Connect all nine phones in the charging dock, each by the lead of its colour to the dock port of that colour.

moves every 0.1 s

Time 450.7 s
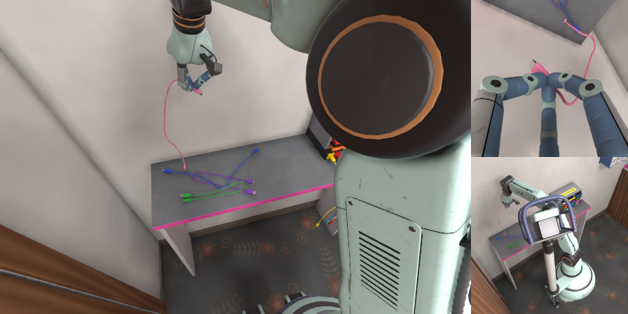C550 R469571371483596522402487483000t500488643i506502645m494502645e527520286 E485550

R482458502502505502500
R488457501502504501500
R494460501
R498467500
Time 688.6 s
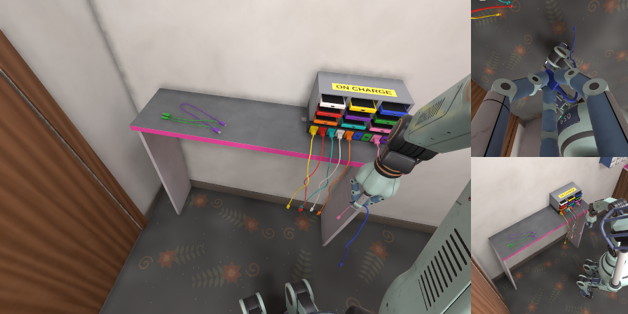C550 R587637326500600500530500404011t500490647i513508649m487508650e554514274 E485550

R500481501e502481500
R500480501e501480499
R500480500e501480499
R500479500e501479499
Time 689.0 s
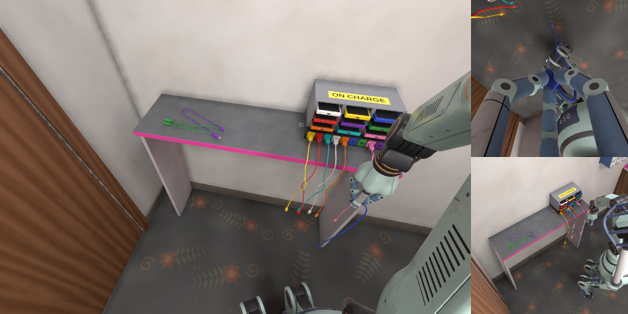C550 R586637327500600500530500404011t500490647i513508649m487508650e554514275 E485550

R500479500e501479500
R500479500e501479500
R500478501e501478500
R500479501e501478501
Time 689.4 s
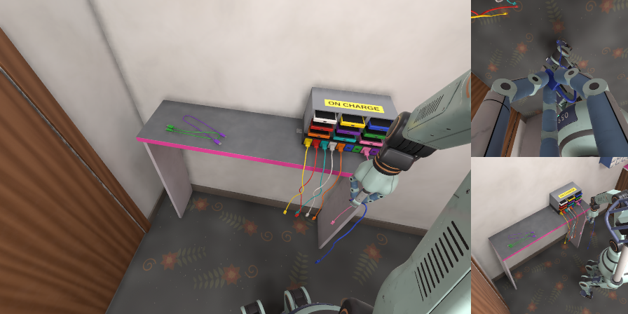C550 R586637328500600500529500404011t500490647i513508649m487508650e554513275 E485550

R500482500e503478503
R500486499e505478506
R500491499e504484505
Re502493502
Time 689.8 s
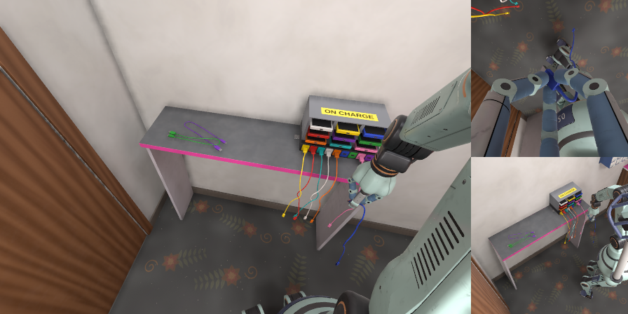C550 R586639328500600500529500404011t500490647i513508649m487508650e556513277 E485550

R500499499
hold
hold
hold
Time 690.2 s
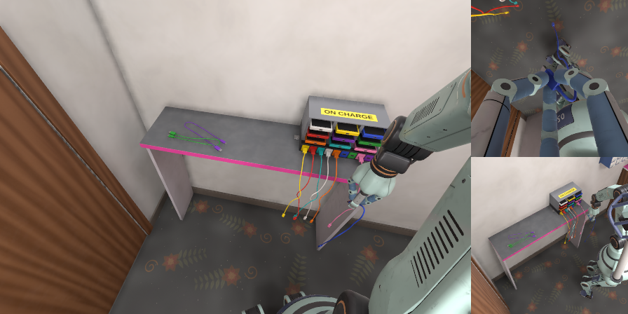C550 R586639328500600500529500404011t500490647i513508649m487508650e556513277 E485550

hold
hold
hold
hold
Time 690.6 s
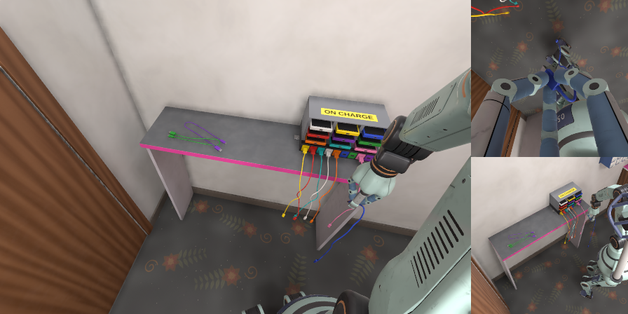C550 R586639328500600500529500404011t500490647i513508649m487508650e556513277 E485550

hold
hold
hold
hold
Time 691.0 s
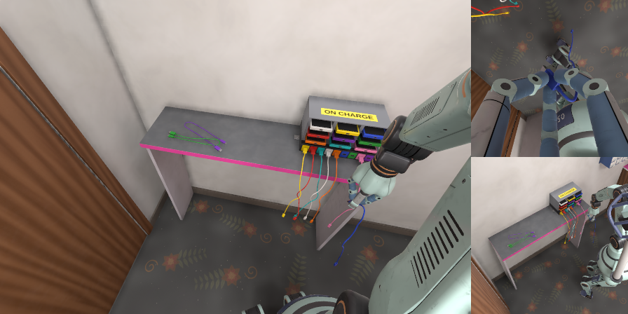C550 R586639328500600500529500404011t500490647i513508649m487508650e556513277 E485550

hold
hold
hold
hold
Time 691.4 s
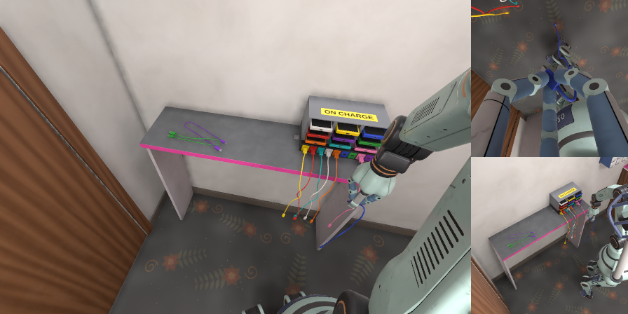C550 R586639328500600500529500404011t500490647i513508649m487508650e556513277 E485550

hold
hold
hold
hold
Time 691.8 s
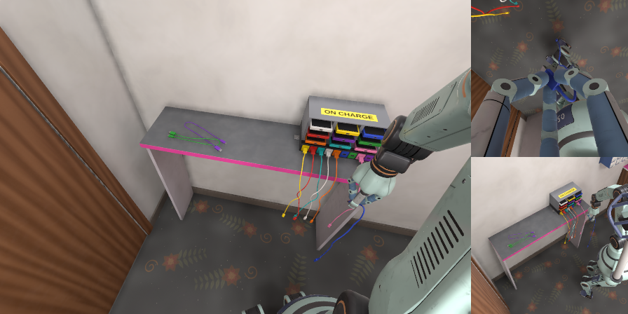C550 R586639328500600500529500404011t500490647i513508649m487508650e556513277 E485550

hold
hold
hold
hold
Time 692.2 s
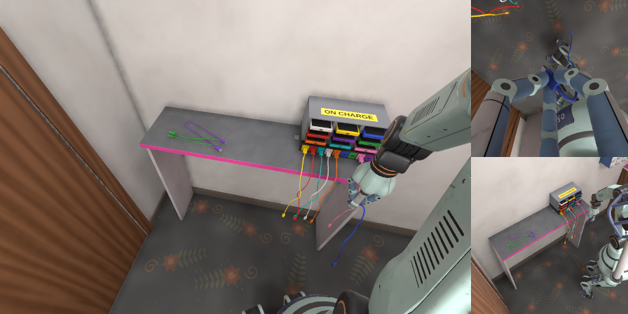C550 R586639328500600500529500404011t500490647i513508649m487508650e556513277 E485550

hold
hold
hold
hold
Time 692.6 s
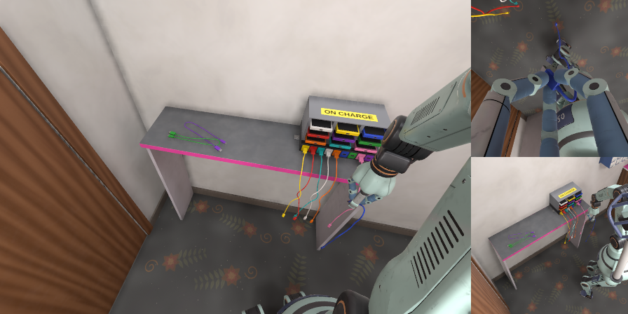C550 R586639328500600500529500404011t500490647i513508649m487508650e556513277 E485550

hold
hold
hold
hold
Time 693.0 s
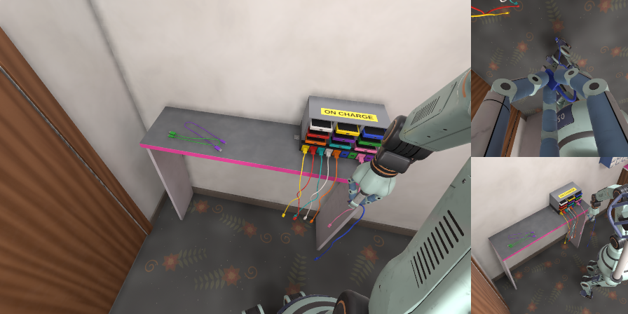C550 R586639328500600500529500404011t500490647i513508649m487508650e556513277 E485550

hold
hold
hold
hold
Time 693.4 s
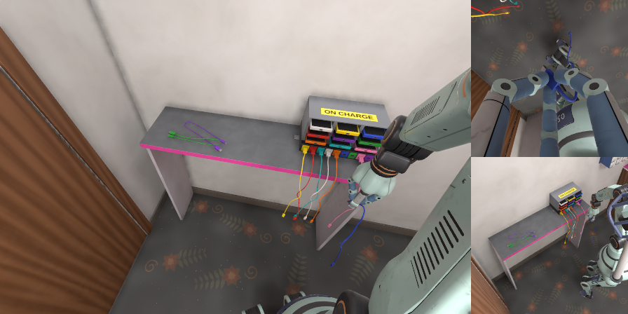C550 R586639328500600500529500404011t500490647i513508649m487508650e556513277 E485550

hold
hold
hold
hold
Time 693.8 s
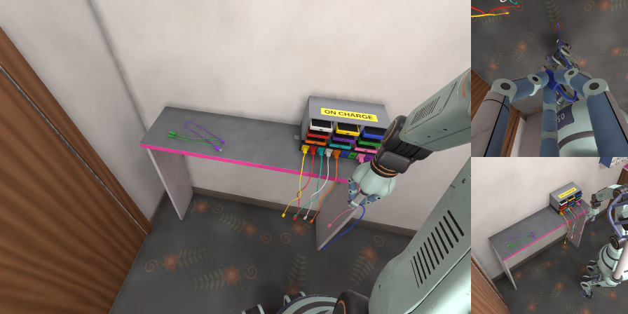C550 R586639328500600500529500404011t500490647i513508649m487508650e556513277 E485550

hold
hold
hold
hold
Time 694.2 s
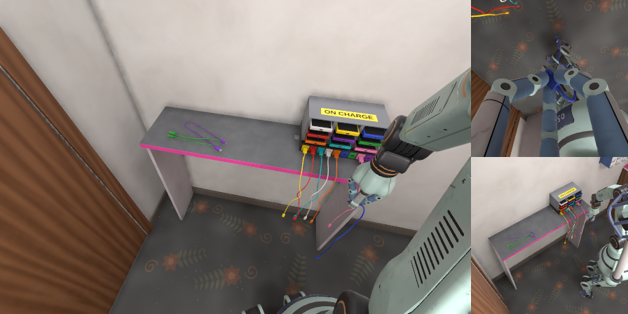C550 R586639328500600500529500404011t500490647i513508649m487508650e556513277 E485550

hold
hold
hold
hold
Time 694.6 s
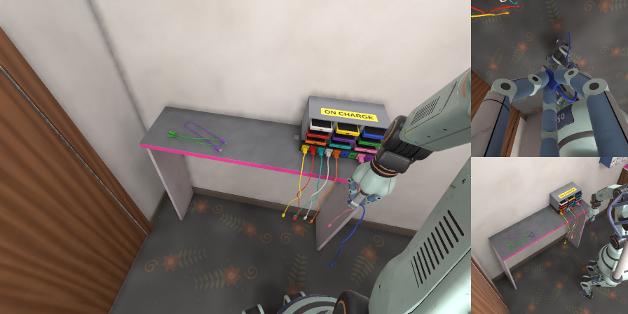C550 R586639328500600500529500404011t500490647i513508649m487508650e556513277 E485550

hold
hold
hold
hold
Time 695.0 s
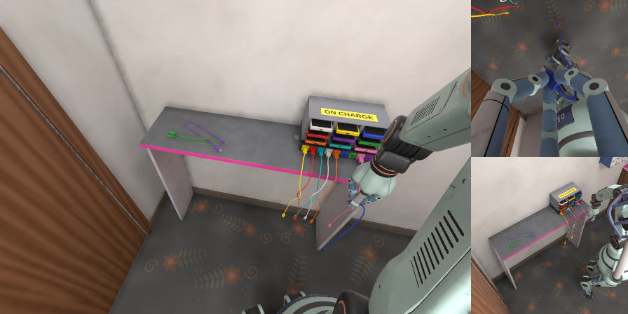C550 R586639328500600500529500404011t500490647i513508649m487508650e556513277 E485550

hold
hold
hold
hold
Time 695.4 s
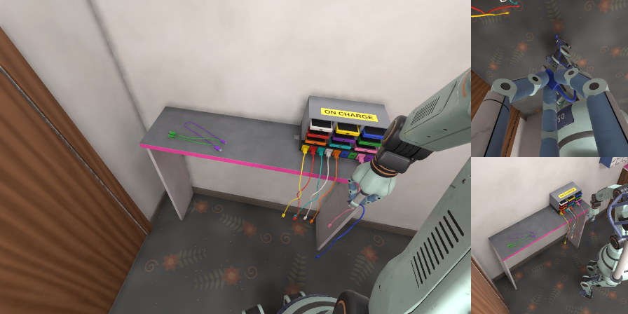C550 R586639328500600500529500404011t500490647i513508649m487508650e556513277 E485550

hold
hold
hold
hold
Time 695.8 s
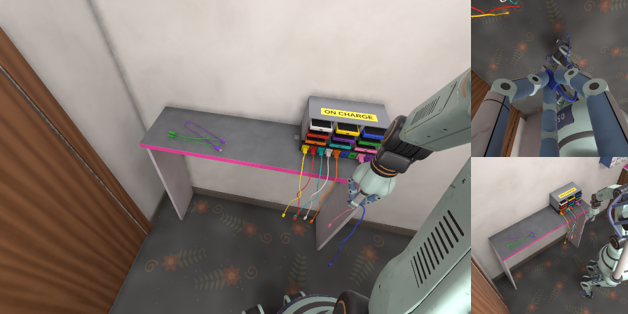C550 R586639328500600500529500404011t500490647i513508649m487508650e556513277 E485550

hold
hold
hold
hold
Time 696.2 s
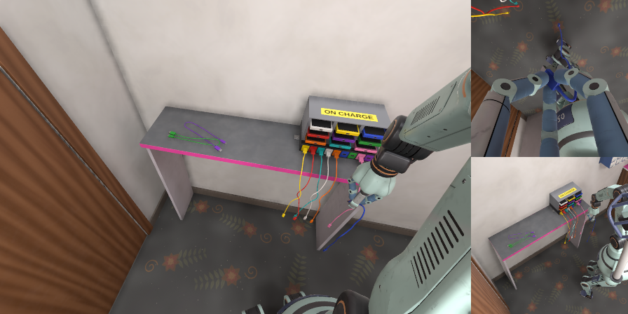C550 R586639328500600500529500404011t500490647i513508649m487508650e556513277 E485550

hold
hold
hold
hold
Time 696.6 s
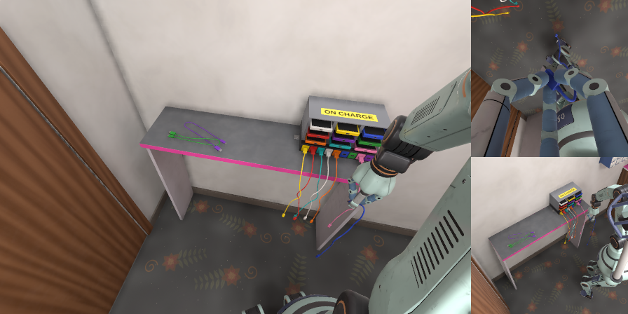C550 R586639328500600500529500404011t500490647i513508649m487508650e556513277 E485550

R503499507503503504500
R507499514507506508500
R511505520510510512500
R512511523513513515500
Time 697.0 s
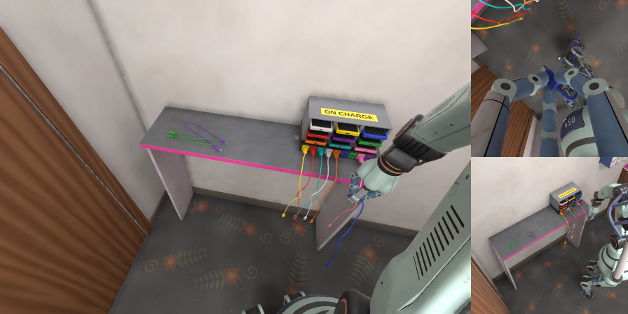C550 R589640333490599509521511403011t500490647i513508649m487508650e560515280 E485550

R513513523516514515500
R512512522519514513500
R511512521520515510500
R511513521519515507500
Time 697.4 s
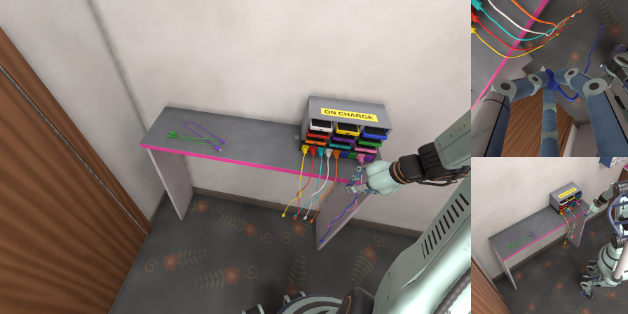C550 R593645344475589538496538408011t500490647i513508649m487508650e570519286 E485550

R510513521518514503500
R510513522516513498500
R509513522514512494500
R509513523512511491500
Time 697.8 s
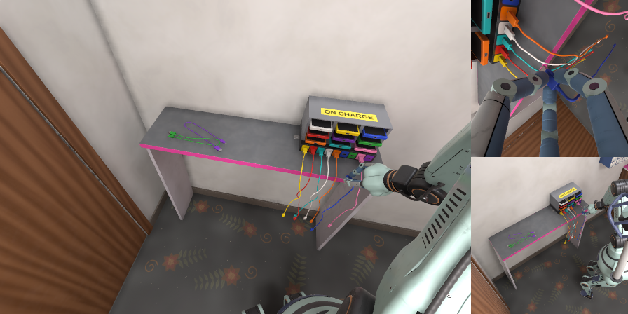C550 R598650355486577562480559422011t500490647i513508649m487508650e576524292 E485550

R509514526509510488500
R509515528507509487500
R508515532504506488500
R508515534502504490500
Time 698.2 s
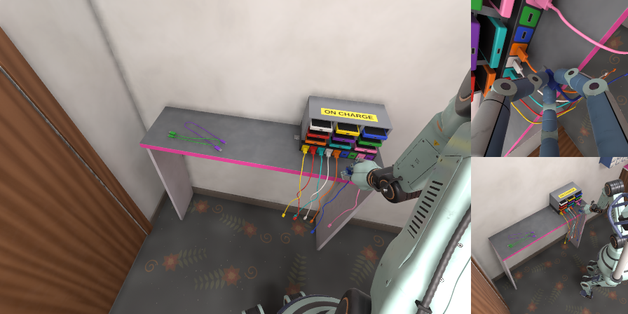C550 R603656368507570571482571432011t500490647i513508649m487508650e576531302 E485550

R506513530
R504509524501500498500
R502504513
R500501504
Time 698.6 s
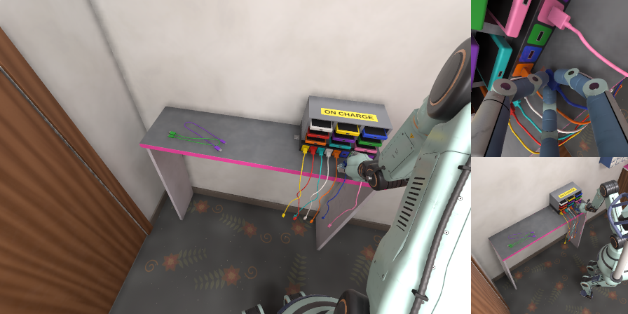C550 R606660378511569571484572433011t500490647i513508649m487508650e577537308 E485550

hold
hold
hold
hold
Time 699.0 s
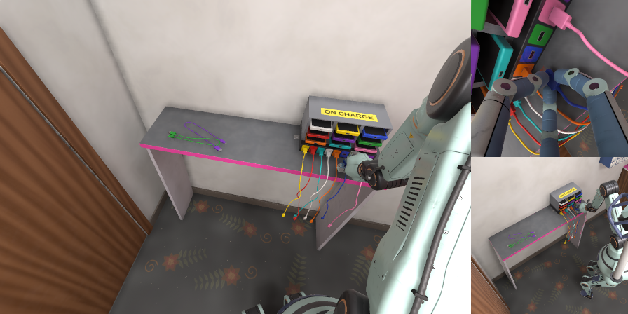C550 R606660378511569572484572433011t500490647i513508649m487508650e577537308 E485550

hold
hold
hold
hold
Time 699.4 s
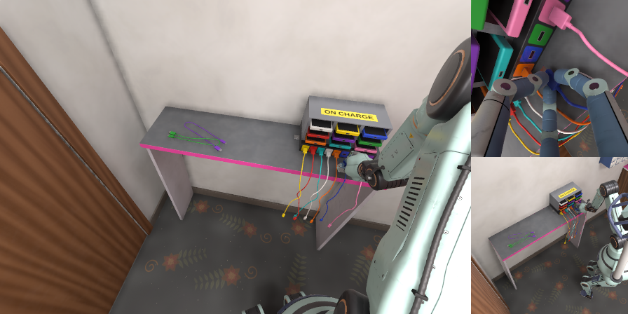C550 R605660378511569572484572433011t500490647i513508649m487508650e577537308 E485550

hold
hold
hold
Rt500505498i494496497
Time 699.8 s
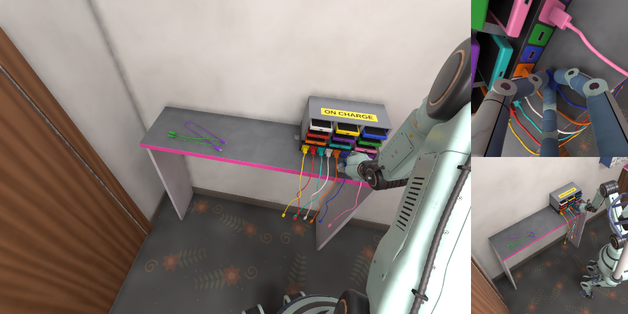C550 R605660378511569572484572433011t500490647i513508649m487508650e577537308 E485550

Ri491494494
Ri487493493m520498491
Rt500502499i482495491m512497494
Ri481498492m508497495
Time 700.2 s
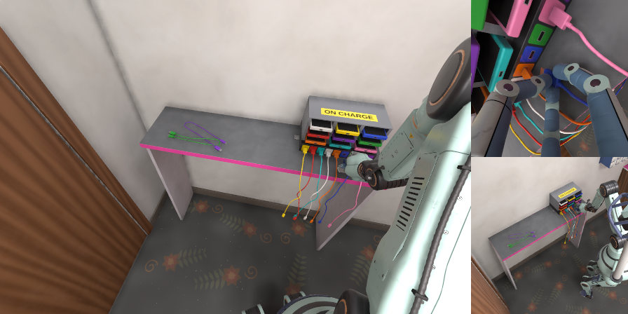C550 R605660378511569572484572433008t500495645i517503649m492510648e577537308 E485550

Ri482500493m507496495
hold
hold
hold
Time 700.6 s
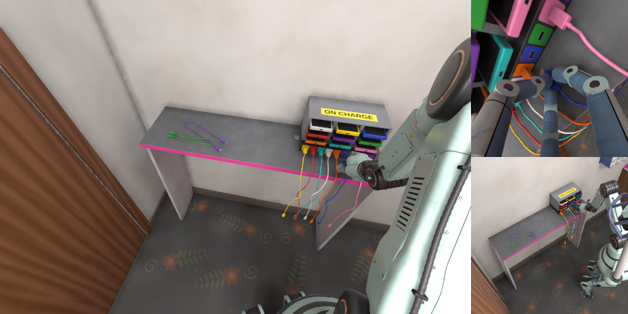C550 R605660378511569572484572433007t500495645i514504648m487509648e577537308 E485550

hold
hold
hold
hold
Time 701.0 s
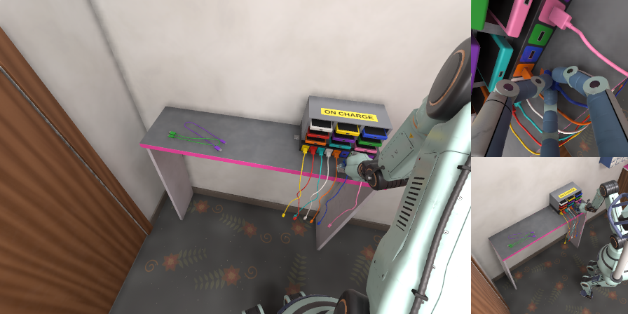C550 R605660378511569572484572433007t500495645i514504648m487509648e577537308 E485550

hold
hold
hold
hold
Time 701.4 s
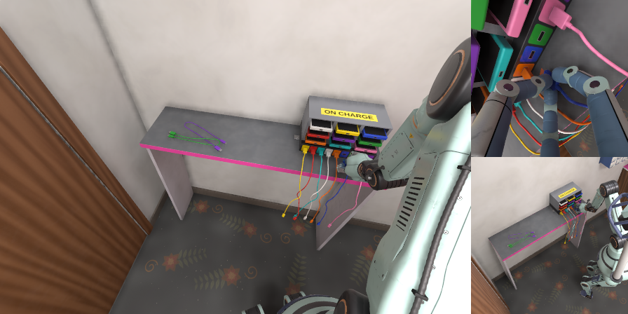C550 R605660378511569572484572433007t500495645i514504648m487509648e577537308 E485550

hold
hold
hold
R501501502503505504500
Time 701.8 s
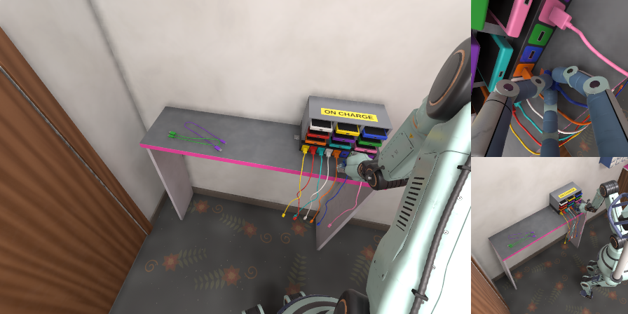C550 R605660378511569572484572433007t500495645i514504648m487509648e577537308 E485550

R502502505506510508500
R502503506508512510500
R502503506507511509500
R502502506504507506500
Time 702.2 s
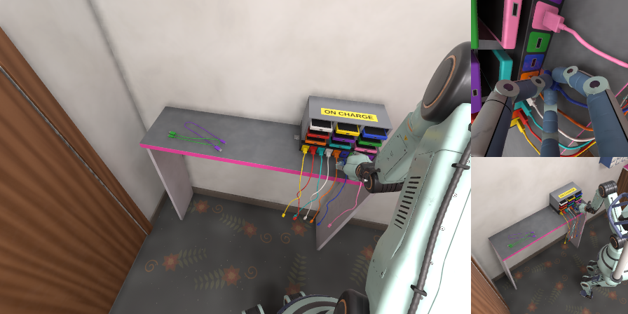C550 R606661380514563576465575444007t500495645i514504648m487509648e578540311 E485550

R501500507
R501500506
R501500504
hold
